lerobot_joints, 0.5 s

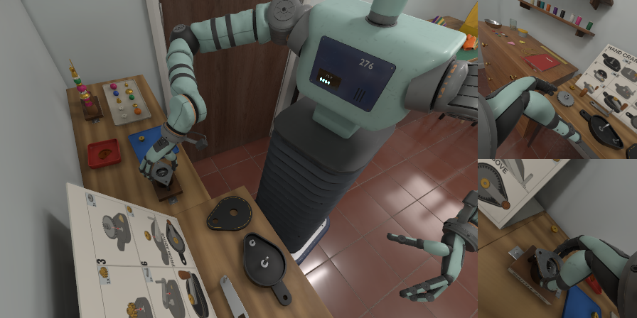R joints 56 59 -62 109 62 -91 108, 522 -225 61, 0 0 -100, 97 -24 0, 52, tips 13 8 104, 20 72 105, 5 73 105. L joints -51 83 20 144 1 -31 173, 340 323 154, 54 -71 -45, -72 -67 19, 81, tips 13 10 103, 18 -89 104, 3 -89 105. Torso joints 274. Base. Camera 682 184 601, -50 -42 -76, -71 70 8
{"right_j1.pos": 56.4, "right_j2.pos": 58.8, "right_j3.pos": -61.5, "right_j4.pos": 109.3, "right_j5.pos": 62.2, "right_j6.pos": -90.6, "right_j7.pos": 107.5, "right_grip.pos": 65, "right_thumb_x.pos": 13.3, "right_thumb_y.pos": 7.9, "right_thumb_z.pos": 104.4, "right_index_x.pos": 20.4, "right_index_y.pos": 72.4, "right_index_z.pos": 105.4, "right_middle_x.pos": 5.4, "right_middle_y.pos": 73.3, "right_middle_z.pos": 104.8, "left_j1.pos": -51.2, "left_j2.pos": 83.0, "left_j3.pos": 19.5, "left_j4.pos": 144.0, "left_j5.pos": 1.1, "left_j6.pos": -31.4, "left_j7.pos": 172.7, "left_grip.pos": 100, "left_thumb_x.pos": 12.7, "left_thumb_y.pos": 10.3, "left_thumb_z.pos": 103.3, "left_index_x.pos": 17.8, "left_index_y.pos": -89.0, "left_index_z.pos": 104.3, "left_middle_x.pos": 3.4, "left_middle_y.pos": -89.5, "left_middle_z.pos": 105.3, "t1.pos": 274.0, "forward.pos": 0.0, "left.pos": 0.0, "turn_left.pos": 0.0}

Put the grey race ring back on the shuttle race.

{"right_j1.pos": 55.9, "right_j2.pos": 58.5, "right_j3.pos": -62.4, "right_j4.pos": 108.8, "right_j5.pos": 60.8, "right_j6.pos": -89.5, "right_j7.pos": 107.7, "right_grip.pos": 47, "right_thumb_x.pos": 13.1, "right_thumb_y.pos": 19.0, "right_thumb_z.pos": 103.7, "right_index_x.pos": 19.8, "right_index_y.pos": 67.3, "right_index_z.pos": 105.4, "right_middle_x.pos": 5.3, "right_middle_y.pos": 66.8, "right_middle_z.pos": 104.0, "left_j1.pos": -51.3, "left_j2.pos": 83.0, "left_j3.pos": 19.7, "left_j4.pos": 144.0, "left_j5.pos": 1.2, "left_j6.pos": -31.4, "left_j7.pos": 172.7, "left_grip.pos": 100, "left_thumb_x.pos": 12.7, "left_thumb_y.pos": 10.2, "left_thumb_z.pos": 103.3, "left_index_x.pos": 17.8, "left_index_y.pos": -89.0, "left_index_z.pos": 104.3, "left_middle_x.pos": 3.4, "left_middle_y.pos": -89.4, "left_middle_z.pos": 105.3, "t1.pos": 273.6, "forward.pos": 0.0, "left.pos": -0.1, "turn_left.pos": 0.0}
